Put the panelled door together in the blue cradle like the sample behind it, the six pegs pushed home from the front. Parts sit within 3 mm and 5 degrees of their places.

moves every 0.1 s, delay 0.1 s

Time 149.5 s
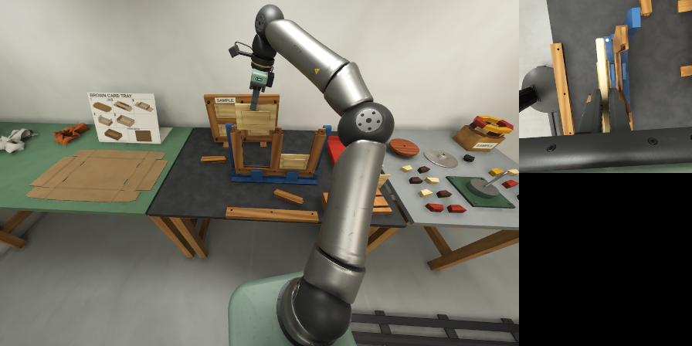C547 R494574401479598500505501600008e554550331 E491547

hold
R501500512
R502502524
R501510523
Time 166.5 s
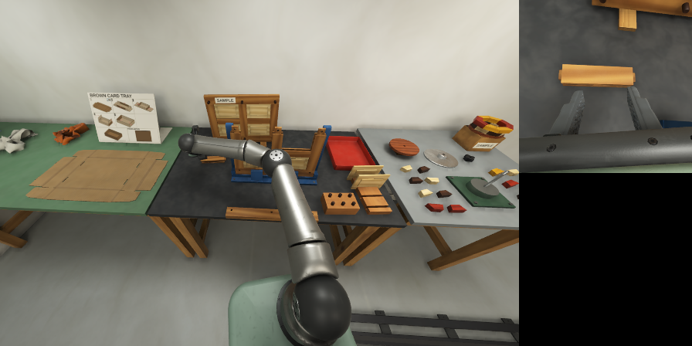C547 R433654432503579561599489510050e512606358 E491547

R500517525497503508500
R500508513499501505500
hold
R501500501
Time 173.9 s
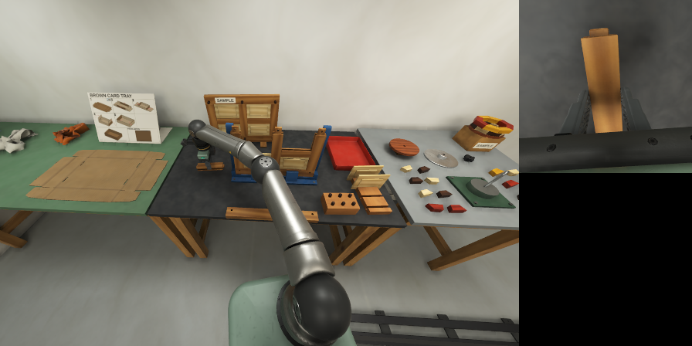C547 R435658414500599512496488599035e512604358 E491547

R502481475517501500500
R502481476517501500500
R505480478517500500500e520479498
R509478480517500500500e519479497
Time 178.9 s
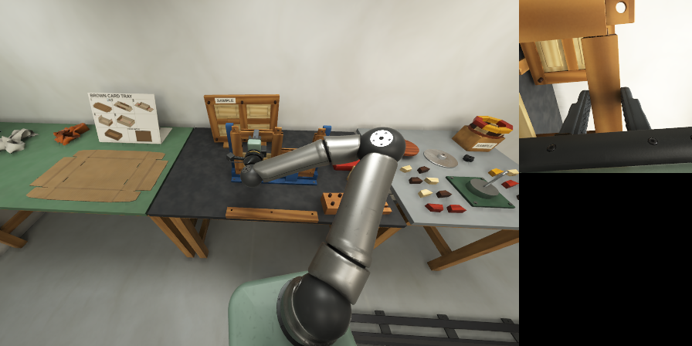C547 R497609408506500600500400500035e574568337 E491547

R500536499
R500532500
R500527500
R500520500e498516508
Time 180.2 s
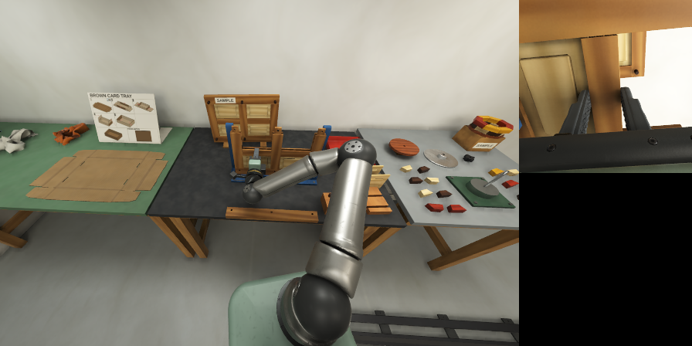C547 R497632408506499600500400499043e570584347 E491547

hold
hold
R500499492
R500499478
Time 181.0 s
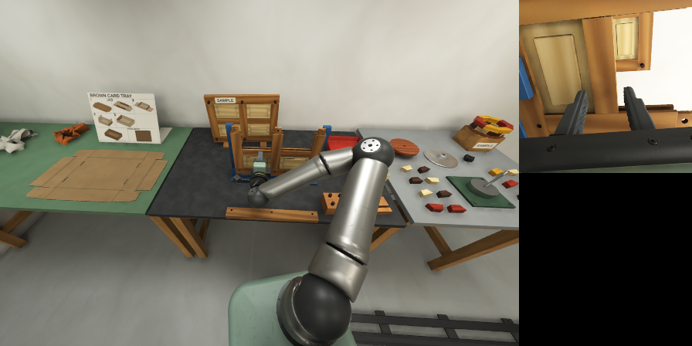C547 R505629398503515599501401515042e581576337 E491547

R534490494482497503492
R534490494482497503500
R535492494482497502500e531476439
R537495494481497502500e524479441
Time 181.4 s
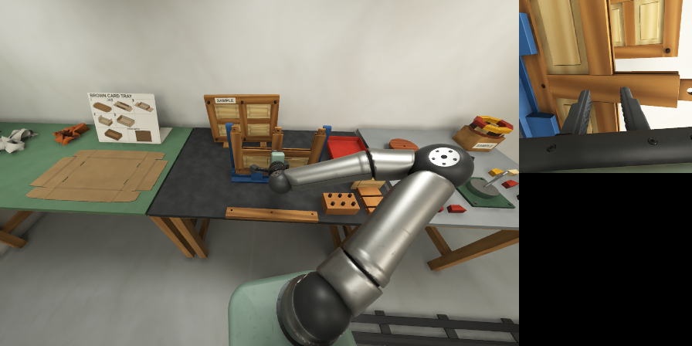C547 R518625395499538592503408538034e595566318 E491547

R539497494481497502500e516479443
R540499493482497502500
R542503493482497503500
R543505493482497503500e497483462
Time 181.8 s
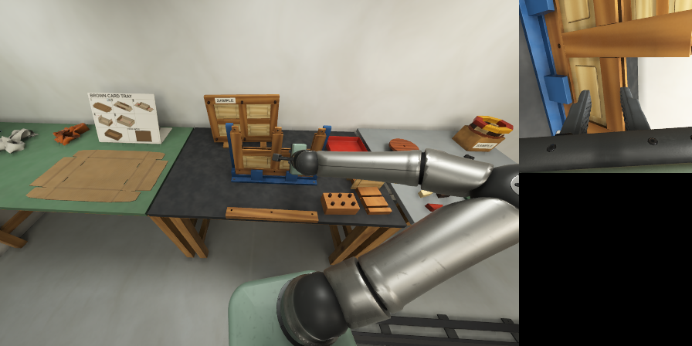C547 R538625392493565575504425566034e602553288 E491547

R545506493482497503500e506499473
R546509492482497502500e519518484
R547512492481497502500e527531493
R548513491481497502500e526534498
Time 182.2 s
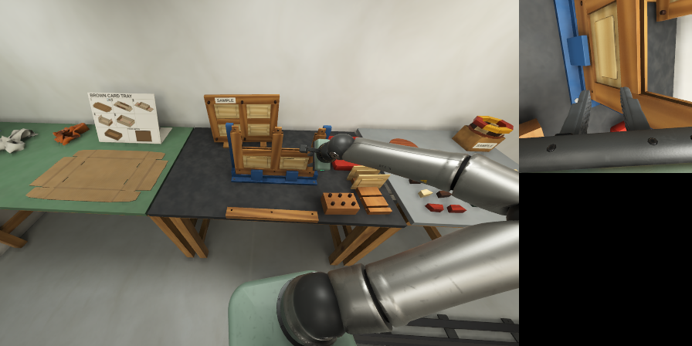C547 R557628389488581557504443582034e605555280 E491547

R548513491482497502500
R550512491482497502500
R551511493483497502500
R551509495484497502500
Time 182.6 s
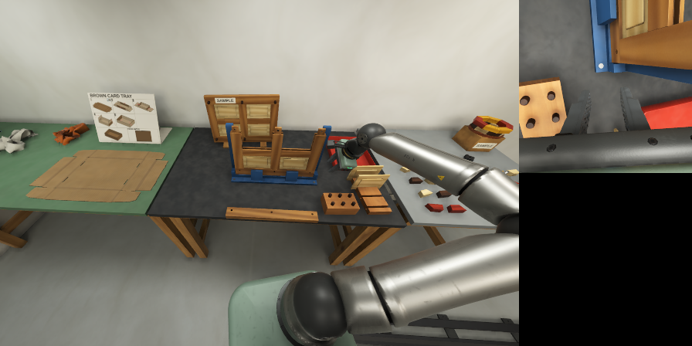C547 R582633385482594529501470595034e616571281 E491547

R552508498486498501500
R552507500488498501500
R552505502489498501500
R553503504491499500500
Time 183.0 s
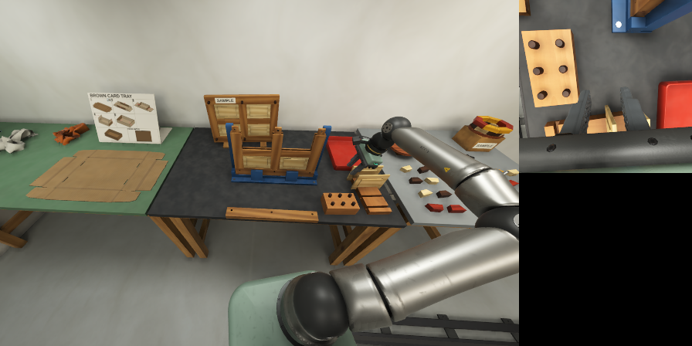C547 R605636385478597510498490599034e618578289 E491547

R551502506493499500500
R549501508494499499500
R543501509496500499500
R533500507498500499500
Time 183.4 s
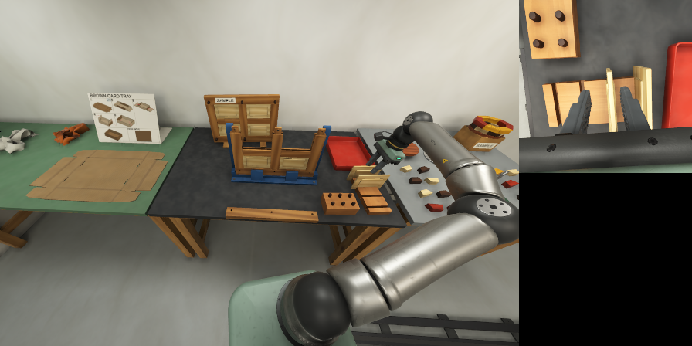C547 R626637388477597501497499600034e616584300 E491547

R521500505499500499500
R509500503
hold
hold
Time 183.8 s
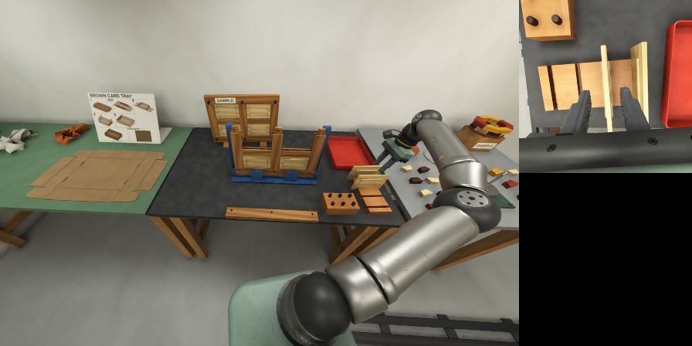C547 R632637389477597500497500600034e615586304 E491547

hold
R499511501
R500523501
R500529501
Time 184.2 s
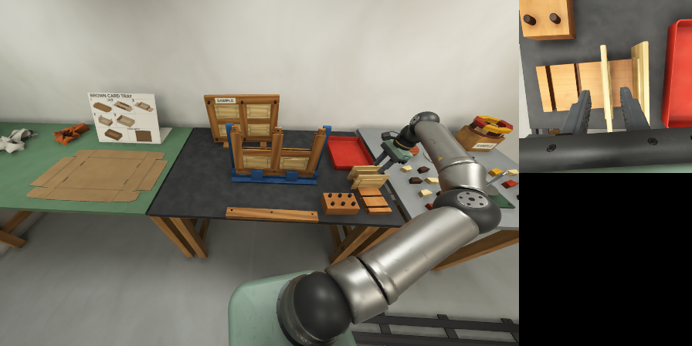C547 R632640389478597500497500600034e615586304 E491547

R500528500
R500525500
R500520500
R500511500
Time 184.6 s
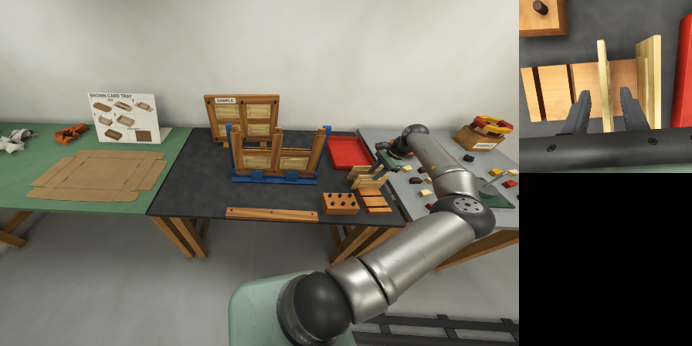C547 R632653389478597500497500600034e617593303 E491547

hold
hold
R500499500500500500466
hold
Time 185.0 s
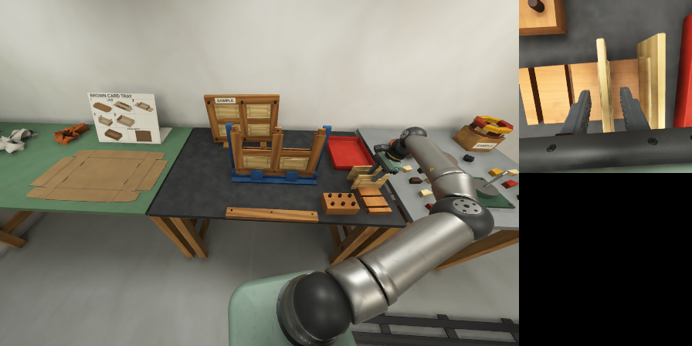C547 R632654389478597500497500600023e618593303 E491547

hold
hold
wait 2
R500487500
R499473500
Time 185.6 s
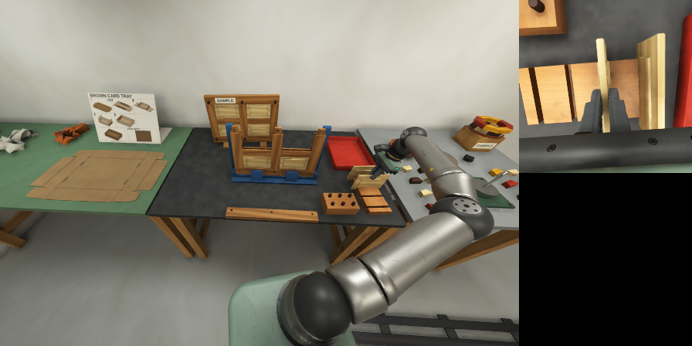C547 R632652389478597500497500600008e617592303 E491547

R494462500
R488457502500501500500
R476459503
R464466503
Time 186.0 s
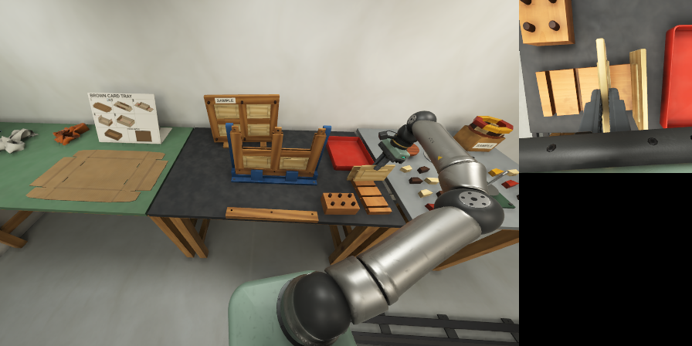C547 R626634390478598500498500600008e614583303 E491547

R458469504500501500500
R457470504e492482499
R457471505500501500500
R457471505
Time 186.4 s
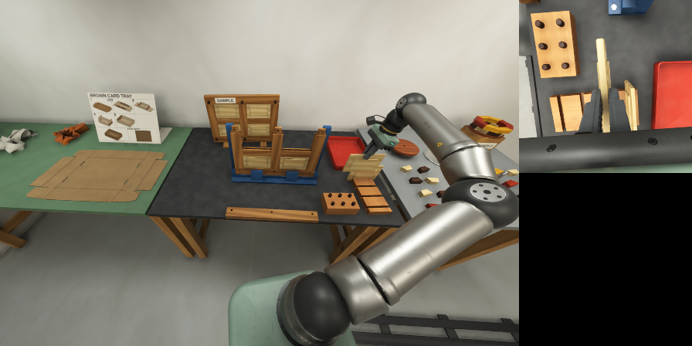C547 R607620392478598500499500600008e610574302 E491547

R457470504500501501500
R457470504
R457471504500501500500
R457471504
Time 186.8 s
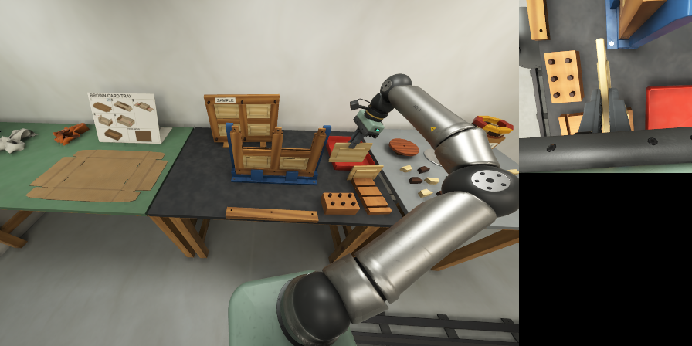C547 R587607394478598501501500600008e604565304 E491547

R458471504499501500500
R458470505
R457470505500501500500
R457471504
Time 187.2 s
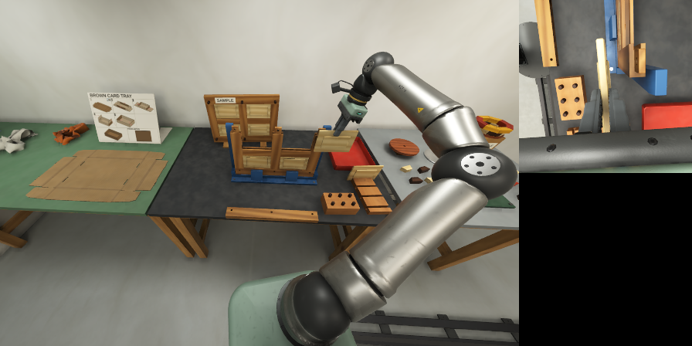C547 R571596395478598500502500600008e598559307 E491547

R457471504500501500500
R457471505
R458472504500501501500
R462474503
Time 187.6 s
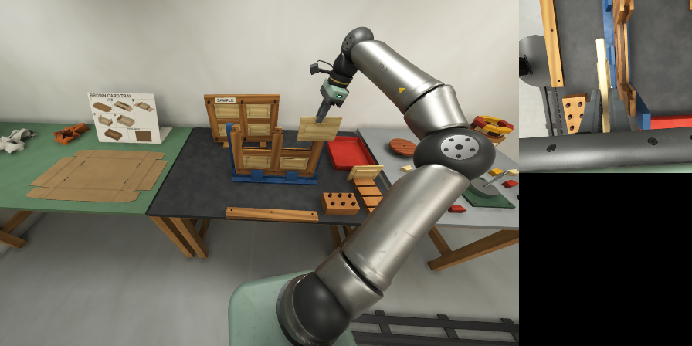C547 R551583397478598500503500600008e587553313 E491547

R471479503500501500500
R481487502
R489493501
R494496501
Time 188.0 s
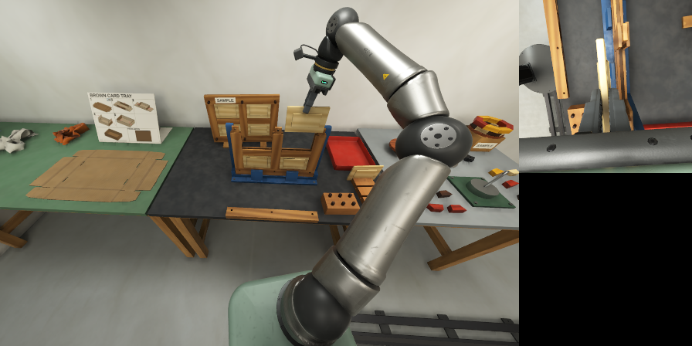C547 R539575398478598500505501600008e578549317 E491547

R497498501
hold
hold
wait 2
R501500513
